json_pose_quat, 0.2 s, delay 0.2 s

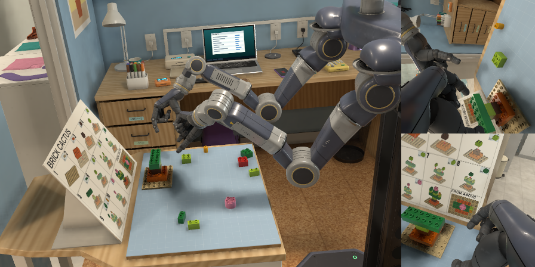R 647 -122 968, 0 48 -88, 100 0 0, 36, tips 15 11 124, 15 81 125, 7 43 74, -10 40 63, -21 39 59. L 600 13 975, 65 2 -76, -1 100 1, 36, tips 15 -11 124, 15 -82 126, 6 -43 74, -10 -40 66, -22 -39 60. Base. Camera 518 1197 1606, 1 -89 -45, -100 3 -8
{"right": {"position": [0.647, -0.122, 0.968], "rotation": [0.176, -0.683, -0.686, -0.178], "gripper": 0.036, "thumb": [0.015, 0.011, 0.124], "index": [0.015, 0.081, 0.125], "middle": [0.007, 0.043, 0.074], "ring": [-0.010, 0.040, 0.063], "little": [-0.021, 0.039, 0.059]}, "left": {"position": [0.600, 0.013, 0.975], "rotation": [0.349, -0.005, 0.937, 0.007], "gripper": 0.036, "thumb": [0.015, -0.011, 0.124], "index": [0.015, -0.082, 0.126], "middle": [0.006, -0.043, 0.074], "ring": [-0.010, -0.040, 0.066], "little": [-0.022, -0.039, 0.060]}, "base": [0.000, 0.000, 0.000]}

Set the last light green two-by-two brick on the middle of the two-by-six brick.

{"right": {"position": [0.622, -0.192, 0.964], "rotation": [0.177, -0.683, -0.687, -0.176], "gripper": 0.035, "thumb": [0.015, 0.012, 0.124], "ring": [-0.010, 0.040, 0.066]}, "left": {"position": [0.590, -0.071, 0.922], "rotation": [0.345, -0.009, 0.939, 0.006], "middle": [0.007, -0.043, 0.074], "little": [-0.021, -0.039, 0.060]}}
